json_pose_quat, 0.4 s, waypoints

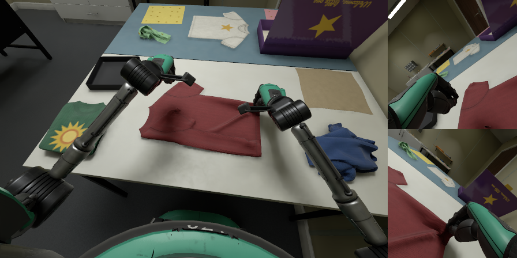R 540 -172 840, 34 0 -94, 94 -1 34, 0, tips 14 47 122, 23 49 125, 2 52 126, -13 47 121, -28 49 110. L 556 141 912, 34 0 -94, -94 1 -34, 0, tips 13 -44 123, 22 -51 125, 4 -51 125, -13 -51 121, -27 -53 110. Base. Head 6 51. Camera 121 8 1296, 53 7 -84, 11 -99 -1
{"right": {"position": [0.540, -0.172, 0.840], "rotation": [0.122, 0.701, 0.692, 0.122], "gripper": 0.000, "thumb": [0.014, 0.047, 0.122], "index": [0.023, 0.049, 0.125], "middle": [0.002, 0.052, 0.126], "ring": [-0.013, 0.047, 0.121], "little": [-0.028, 0.049, 0.110]}, "left": {"position": [0.556, 0.141, 0.912], "rotation": [0.124, -0.693, 0.699, -0.123], "gripper": 0.000, "thumb": [0.013, -0.044, 0.123], "index": [0.022, -0.051, 0.125], "middle": [0.004, -0.051, 0.125], "ring": [-0.013, -0.051, 0.121], "little": [-0.027, -0.053, 0.110]}, "base": [0.000, 0.000, 0.000], "head": [0.110, 0.892]}

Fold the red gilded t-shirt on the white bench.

{"right": {"gripper": 0.001, "thumb": [0.019, 0.071, 0.109], "index": [0.019, 0.034, 0.118], "middle": [0.005, 0.041, 0.121]}, "left": {"position": [0.583, 0.134, 0.906], "rotation": [0.105, -0.697, 0.701, -0.108], "gripper": 0.028, "thumb": [0.014, -0.022, 0.124], "index": [0.024, -0.070, 0.127], "middle": [0.004, -0.072, 0.128], "ring": [-0.013, -0.070, 0.122], "little": [-0.028, -0.071, 0.110]}}
